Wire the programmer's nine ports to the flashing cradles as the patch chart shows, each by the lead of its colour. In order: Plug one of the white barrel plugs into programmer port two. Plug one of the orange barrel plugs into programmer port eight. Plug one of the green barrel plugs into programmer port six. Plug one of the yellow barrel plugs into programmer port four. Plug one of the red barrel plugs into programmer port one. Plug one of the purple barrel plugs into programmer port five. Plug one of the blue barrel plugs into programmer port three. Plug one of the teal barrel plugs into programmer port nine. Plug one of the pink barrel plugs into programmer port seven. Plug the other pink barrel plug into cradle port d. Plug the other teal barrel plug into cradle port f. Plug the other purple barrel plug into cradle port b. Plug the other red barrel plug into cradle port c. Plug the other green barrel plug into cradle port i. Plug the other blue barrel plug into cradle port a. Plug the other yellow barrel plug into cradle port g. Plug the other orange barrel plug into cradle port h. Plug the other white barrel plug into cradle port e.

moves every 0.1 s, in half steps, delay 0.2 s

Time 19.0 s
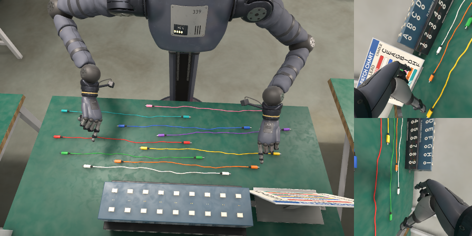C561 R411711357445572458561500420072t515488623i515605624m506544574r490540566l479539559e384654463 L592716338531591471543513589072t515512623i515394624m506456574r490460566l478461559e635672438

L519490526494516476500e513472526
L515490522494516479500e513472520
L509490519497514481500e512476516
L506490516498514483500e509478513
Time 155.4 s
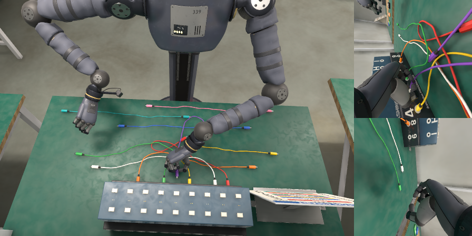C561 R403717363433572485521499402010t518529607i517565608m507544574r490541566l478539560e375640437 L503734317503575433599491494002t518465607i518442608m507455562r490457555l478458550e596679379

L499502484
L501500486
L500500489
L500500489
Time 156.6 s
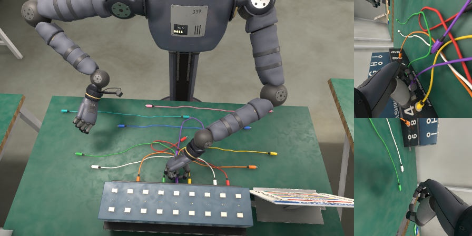C561 R403717364432572485521499402010t518529607i517565608m507544574r490541566l478539560e375640437 L503735310503575434599491494001t519465606i522442608m507455562r490457556l478458550e593676376

Lt502478486i503520486
Lt503477485i505521485
Li504521485
hold
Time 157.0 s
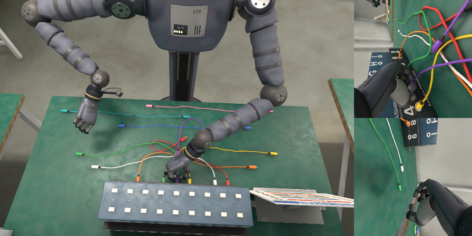C561 R403717364433572485521499402010t518529607i517565608m507544574r490541566l478539560e375640437 L503735310503575434599491494002t517465606i519441608m507455562r490457556l478459551e593676375

hold
L500500492
L502500490
L500498489
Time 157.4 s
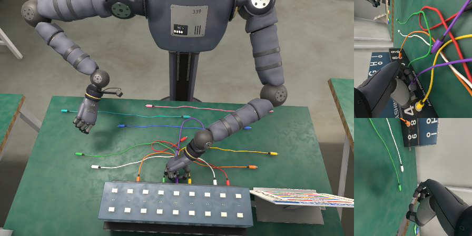C561 R403717364432572485521499402010t518529607i517565608m507544574r490541566l478539560e375640437 L503735310503575434599491494002t518465606i519441608m507455562r490457556l478459551e593676375

L501498486
L502498485
L504498483
L504500480
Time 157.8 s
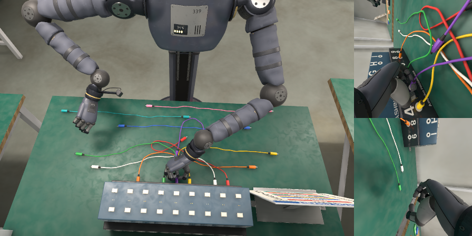C561 R403717364432572485521499402010t518529607i517565608m507544574r490541566l478539560e375640437 L502735310502575434599492494002t518465606i519441608m507455562r490457556l478459551e592676375

L502500479
L504498478
hold
L504498483
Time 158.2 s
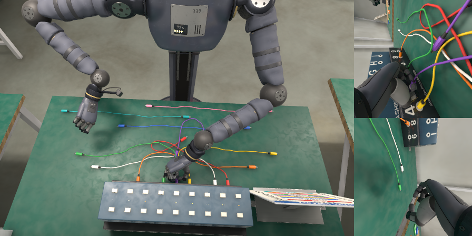C561 R403717364432572485521499402010t518529607i517565608m507544574r490541566l478539560e375640437 L502735309502575434599492494002t519465607i519442608m507455562r490457556l478459551e592676375

hold
L504500480
L502500482
L502500487
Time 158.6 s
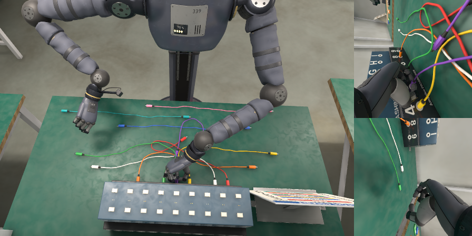C561 R403717364432572485521499402010t518529607i517565608m507544574r490541566l478539560e375640437 L502735308502575434599492494002t519465607i519442607m507455562r490457556l478458551e592675374

L502500493
L502500496
hold
hold
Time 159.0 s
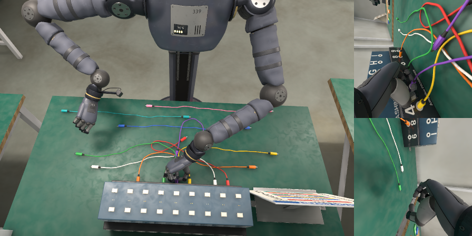C561 R403717364432572485521499402010t518529607i517565608m507544574r490541566l478539560e375640437 L503735308502575434599492494002t519465607i519442607m507455562r490457556l478459551e592676374

Lt501482489i503516490
L502500496t500494497i501506497
Lt500501500i500499500
Lt500502500i500498500
L503500497t500504500i500496500
L503498500t500505500i500495500
L501492504
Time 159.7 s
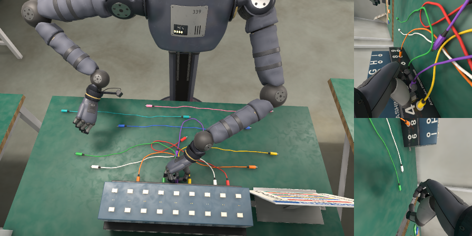C561 R403717364432572485521499402010t518529607i517565608m507544574r490541566l478539560e375640437 L503735308503575434599492494004t519466607i519440608m507455562r490457556l478458551e592676374

L501484510t499502500i499498500m500501505r500500503l500501501e510492496
L505476517i499499500m500501506r500502506l501502505
L512468525m500500506r500501504l501501504
L528462537500498500500t499500500m499500506r500502505l501501503
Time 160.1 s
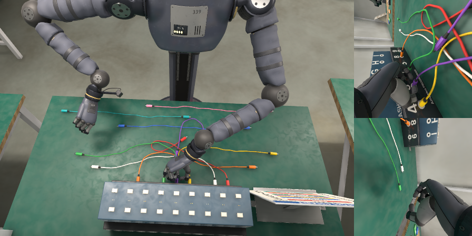C561 R403717364433572485521499402010t518529607i517565608m507544574r490541566l478539560e375640437 L503733309503575434599491494010t519471607i518436607m507455565r490457558l478459552e593675374

L545460546500494500500m499501505r500502503l501502503
L566468548500484500500m500501504r500502503
L582476545499476501500m500500502r500500502
L589486541499470501500r500500502l500500501
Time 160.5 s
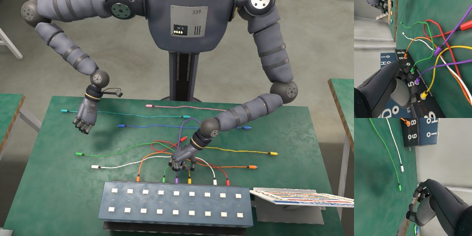C561 R403717363433572485521499402010t518529607i517565608m507544574r490541566l478539560e375640437 L510724318505575434600492498010t518471607i518435608m506456572r490460563l479462557e602674378

L590490536497466500500m500500501l500499501
L591494534497464500500
L589496529497462500500l500499501
L588498525497462500500
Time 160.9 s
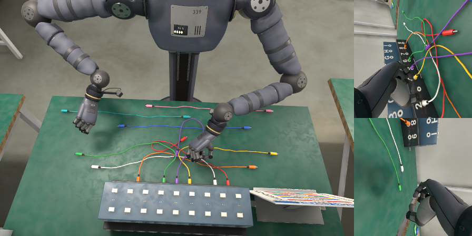C561 R403717364433572485521499402010t518529607i517565608m507544574r490541566l478539560e375640437 L530721327519574435598493520010t518471607i518435608m506456574r490460566l479462558e615676391

L585498525497464500500
L582498525497464500500l500500501
L581498523497464500500
L583498522497464500500
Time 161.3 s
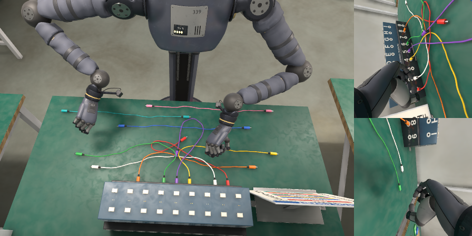C561 R403717364433572485521499402010t518529607i517565608m507544574r490541566l478539560e375640437 L549721333535573441589494546010t518471607i518435608m506457574r490460566l479461559e624676405

L583498522497464500500e530480538
L582496525497464500500e528476534
L582496525497464500500e528474534
L585496525497464500500
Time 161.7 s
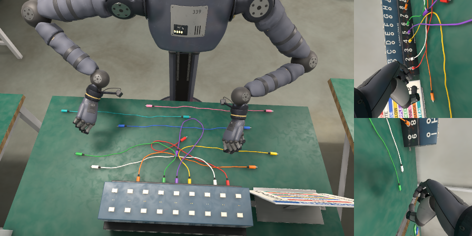C561 R403717364433572485521499402010t518529607i517565608m507544574r490541566l478539560e375640437 L567720338549572451573496568010t518471607i518435608m506457574r490460566l479461560e631673414

L589494526497464500500
L591494531499464501500
L592492532499464501500
L584492529497470500500
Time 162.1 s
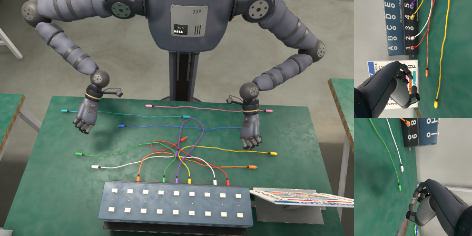C561 R403717364433572485521499402010t518529607i517565608m507544574r490541566l478539560e375640437 L586719345560572464553498585010t518471607i518435608m506457574r490460566l479461560e637667422

L572492526499476499500
L556494519500482500500
L538494514500488500500
L518496508
